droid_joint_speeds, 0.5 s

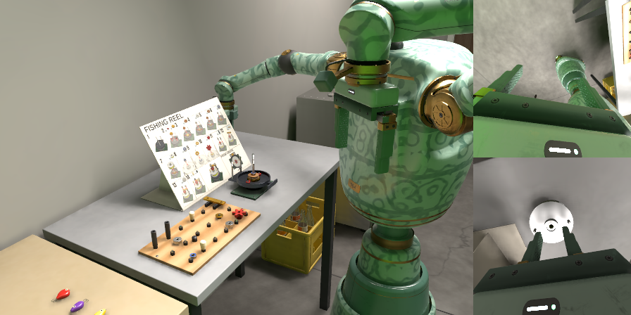R joints 87 87 -108 59 -98 79 -4, 320 -712 73, 1 -1 -100, -75 -66 0, 40. L joints -3 133 18 105 164 -103 55, 390 372 401, 0 0 -100, 0 -100 0, 110. Torso joints 363. Base. Camera 776 941 670, -26 -89 -38, -95 30 -4

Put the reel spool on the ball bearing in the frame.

[-0.06, -0.17, -0.23, -0.22, 0.32, -0.17, -0.14, 0.64, -0.01, -0.01, 0.00, 0.01, -0.02, 0.01, 0.00, 0.00, 0.005, 0.000, 0.000, 0.000]
